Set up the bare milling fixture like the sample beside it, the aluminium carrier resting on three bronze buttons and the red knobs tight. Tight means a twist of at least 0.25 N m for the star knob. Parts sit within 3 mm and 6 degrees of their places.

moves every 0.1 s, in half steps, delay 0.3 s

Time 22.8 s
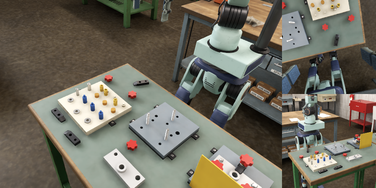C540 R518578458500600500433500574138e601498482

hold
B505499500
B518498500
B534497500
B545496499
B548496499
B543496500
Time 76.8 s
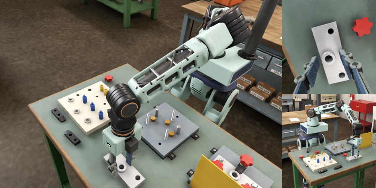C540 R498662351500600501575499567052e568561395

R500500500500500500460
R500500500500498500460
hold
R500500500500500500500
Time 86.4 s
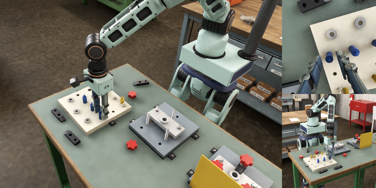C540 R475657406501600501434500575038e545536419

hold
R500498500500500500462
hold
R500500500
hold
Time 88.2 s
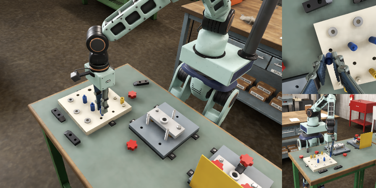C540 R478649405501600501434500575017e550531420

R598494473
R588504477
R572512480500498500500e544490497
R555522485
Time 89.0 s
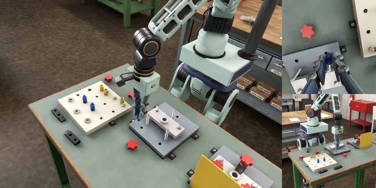C540 R513646396499600501434499575017e574518421

hold
R500500500
hold
hold
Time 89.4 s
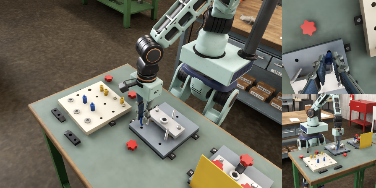C540 R515651395501600501434500575017e573520420

R500506500
R500514500
R500516500
R501514503
R501512503
R500510500
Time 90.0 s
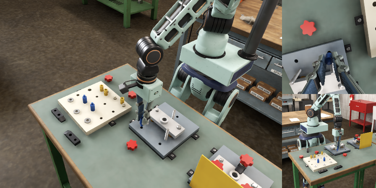C540 R515652395500600501434500575017e573520419

hold
R500502500
R500500500
hold
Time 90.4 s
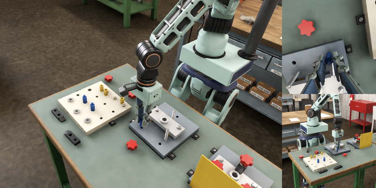C540 R515655395501600501434500575017e572521418

hold
R500506500
R500512500
R500514500
R500512500
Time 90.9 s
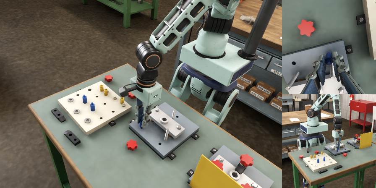C540 R515655395500600501434500575017e572522418

hold
hold
R500502500502500501517
hold
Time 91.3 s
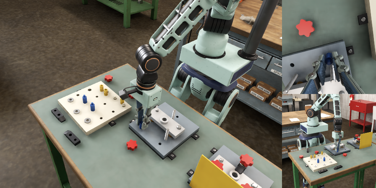C540 R515658395500600501434500575017e570523417

hold
hold
hold
hold
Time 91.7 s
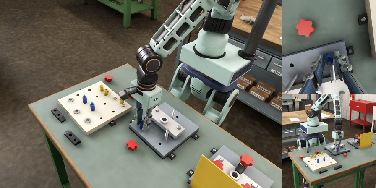C540 R515658395500600501434499575032e571523417

R500490500
R499478502
R499460502
R497446501500500500504
R483446507
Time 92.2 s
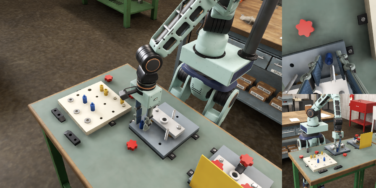C540 R515657395500600501434499575034e571523417

R462456517
R436476528e472504506
R415490536e453516499
R406502540e441524497
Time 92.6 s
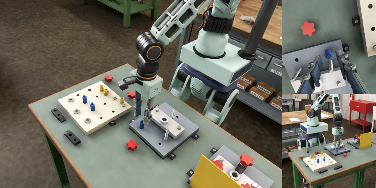C540 R514647396500600501434499575038e574518422

R405506542e436528499
R402508543e432532502
R403508541e433534504
R414508537
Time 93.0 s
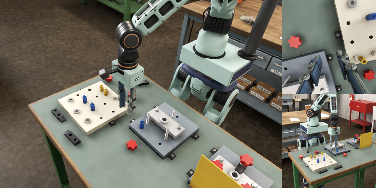C540 R497644403500600501434499575038e564521422

R426506532
R440506526
R453504521
R469502513
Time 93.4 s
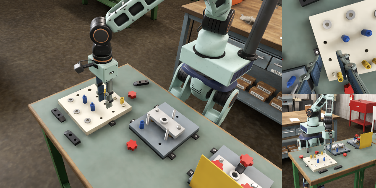C540 R477646412501600501434500575038e550528423

R483502507
R492500503
hold
hold
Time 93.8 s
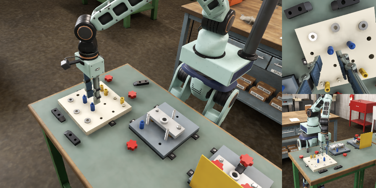C540 R466647417501600501434500575038e542533425

hold
R500508500
R500516500
R500530500
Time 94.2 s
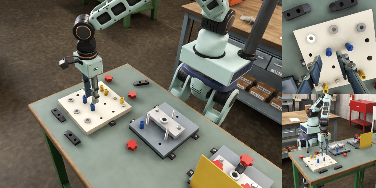C540 R465647417500600501434499575038e541533425

R500540500498502499500
R500540500
R500534500
R500524500
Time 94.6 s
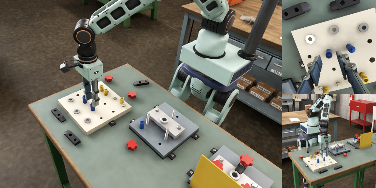C540 R465651417500600501434499575038e540535425

R500514500
hold
R500502500
R500500500502500501462
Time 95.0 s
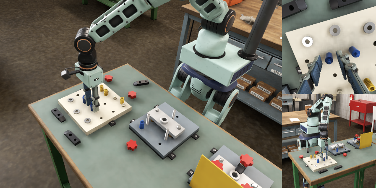C540 R465658417501600500434500575038e537538424

hold
R500500500500500500500
hold
hold
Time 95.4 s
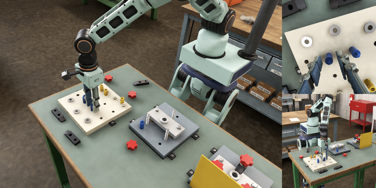C540 R465658417500600501434499575034e537538424

hold
hold
hold
R500490500e507498495
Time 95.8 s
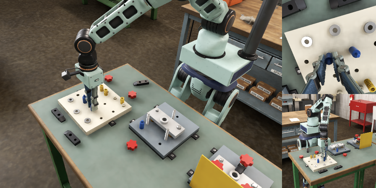C540 R465659417500600501434500575017e537538424

R500478500
R503462499
R507452495
R523444485
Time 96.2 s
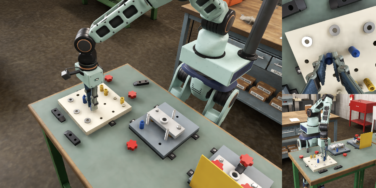C540 R465657417500600501434500576017e538538424

R545448473
R569460456
R584476448
R593488444e571470484
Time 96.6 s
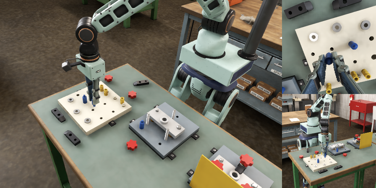C540 R470645414500600500434500576017e545530425

R592496446e566478484
R593500444e563480487
R591502443e560482492
R591502443e557486493
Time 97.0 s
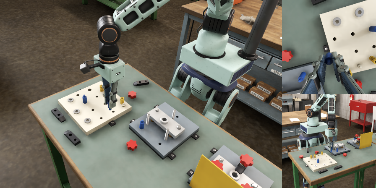C540 R487642404500600501434499576017e557524423

R590500445e556488495
R593500444e556490495
R592504446499498497500e555494494
R583510450e545500491
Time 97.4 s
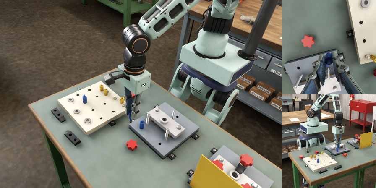C540 R507642391500600501434499576017e570520420

R571518457
R550528467500500500500
R530532481
R515528492
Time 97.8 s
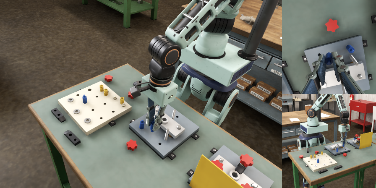C540 R526644380500600501434500575017e582519419

R505520498
R500508500
hold
hold
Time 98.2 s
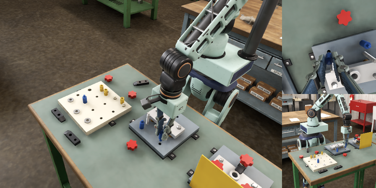C540 R532650376500600501434499575017e585522415

R501506498
R500514500
R498516499
R498514499
R500512500
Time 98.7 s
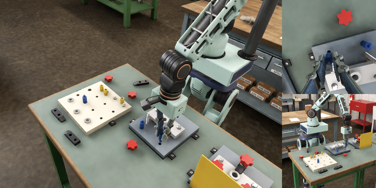C540 R532651376500600501434500575017e585522415

R500510500
hold
R500502500
hold
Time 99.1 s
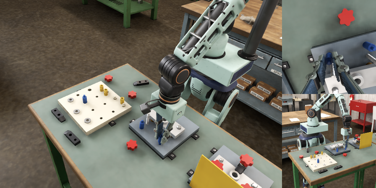C540 R532655376500600501434499575017e584524413

hold
R500506500
R500512500
R500514500
R500512500
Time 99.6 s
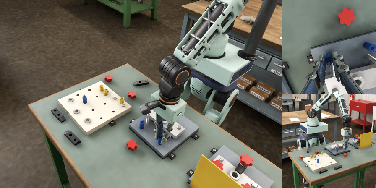C540 R532656376500600501434499575017e583525413

hold
hold
R500502500500500500517
hold
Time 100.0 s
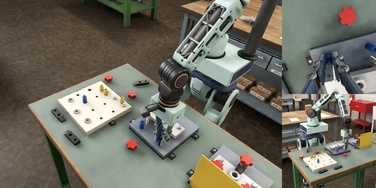C540 R532658376500600501434499575017e583526412

hold
hold
hold
hold
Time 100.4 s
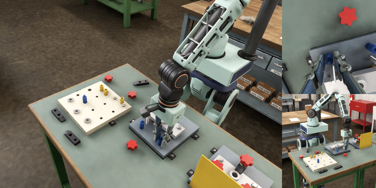C540 R532658376500600501434499575034e583526412

R500490500
R500476500
R500458500
R496444503500500500504
R482446513
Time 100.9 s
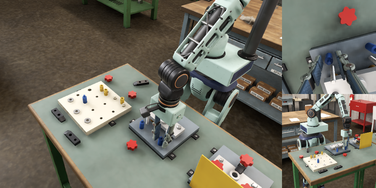C540 R532657376500600501434499575034e583525412

R462458526
R439474541e473492513
R419488553e459500506
R411498561
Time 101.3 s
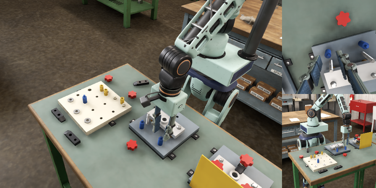C540 R530647377500600500434500575038e584520417

R407504561
R409506562
R411506561
R412504559
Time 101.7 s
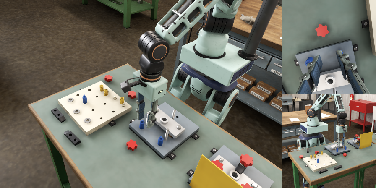C540 R514643388500600500434500575038e576519420

R409504562e442522504
R409506562
R411506561
R411506561
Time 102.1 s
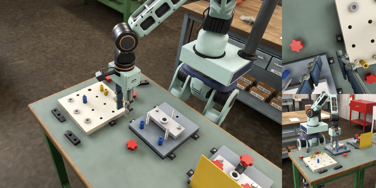C540 R492644403501600500434500575038e559523422

R412504559
R419504553
R431504548
R443504538e462528512
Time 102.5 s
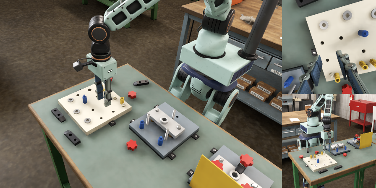C540 R475646415501600501434500575038e548528425

R456502529
R472500520
R483500512
R492502503
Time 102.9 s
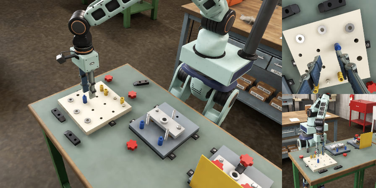C540 R460647426501600500434500575038e536534429

hold
R500500500
hold
hold
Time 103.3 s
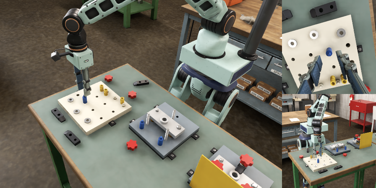C540 R455647428501600500434500575038e533536430

R500506500
R500516500
R500530500
R500540500
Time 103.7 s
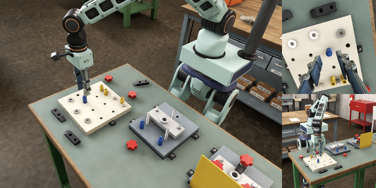C540 R455647428500600500434500575038e533536430

R500538500
R500532500
R500522500
R500516500
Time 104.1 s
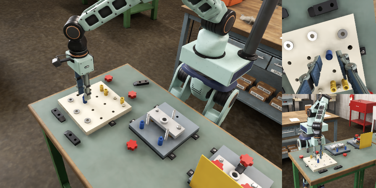C540 R455655428501600501434500575038e531540430

R500508500
hold
hold
R500498500500502500462
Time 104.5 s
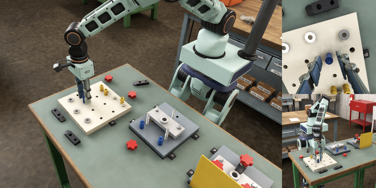C540 R455658428501600501434500575038e530542429

hold
R500500500
hold
hold
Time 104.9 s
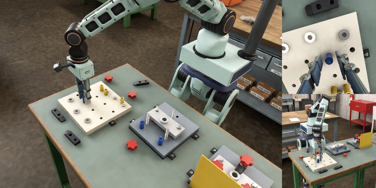C540 R455658428501600501435500576025e530542429

hold
hold
hold
R500490500
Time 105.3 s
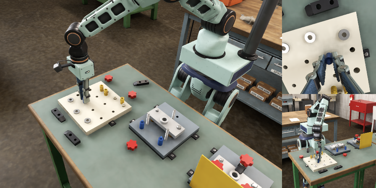C540 R455658428500600500435500576017e530542429

R500478500
R503462499
R512452499
R537448494
R564450488e559446489
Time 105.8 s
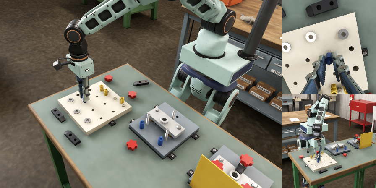C540 R455655428500600501435500576017e531540430

R589460484
R603472482
R607480482
R608482481
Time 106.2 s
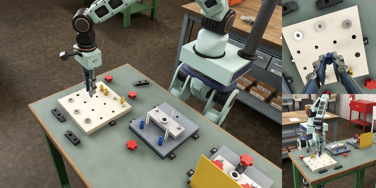C540 R468643426500600500435500576017e544527429

R607484482
R607484482501498498500
R607482482
R607482482e576464527
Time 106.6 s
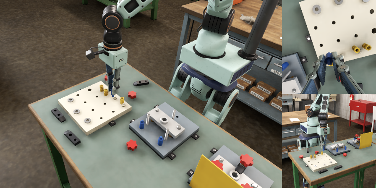C540 R489640423499600500435499576017e557518431

R606482481
R606484481
R607484482
R606482481
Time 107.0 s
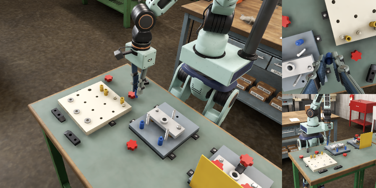C540 R512636419499600500434499575017e574508437

R606486481
R598494484
R581508485
R562524489
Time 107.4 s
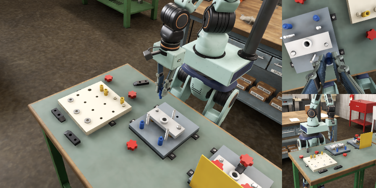C540 R538632414499600501434499575017e588500452

R538546492
R513562497
R500562500
R498552499
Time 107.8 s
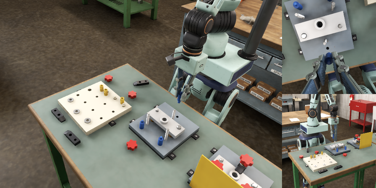C540 R552636412499600501434499575017e591499455

R500536500
R500520500
R499508502
hold
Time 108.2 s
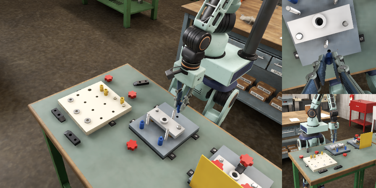C540 R553648411500600501434499575017e590504441

hold
hold
R503506499
R503514499
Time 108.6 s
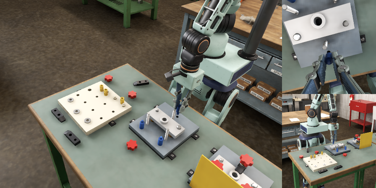C540 R552650412500600501434499575017e589505439

R500516500e498510481
R498516499
R500512500
R500508500
R500504500
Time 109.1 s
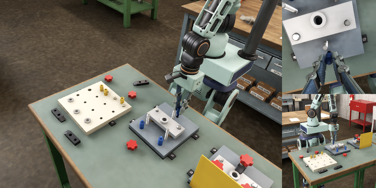C540 R553653412500600501434499575017e589507435

R500502500
hold
hold
R500506500
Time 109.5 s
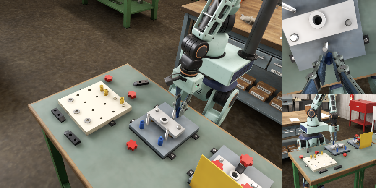C540 R553655412500600501434499575017e588507434

R500512500
R500514500
R500512500
hold
hold
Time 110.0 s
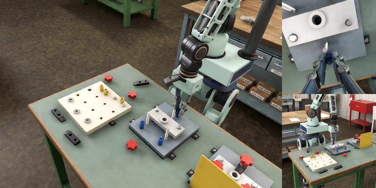C540 R553656412500600501434499575017e587508433

R500502500500500500517
hold
hold
hold
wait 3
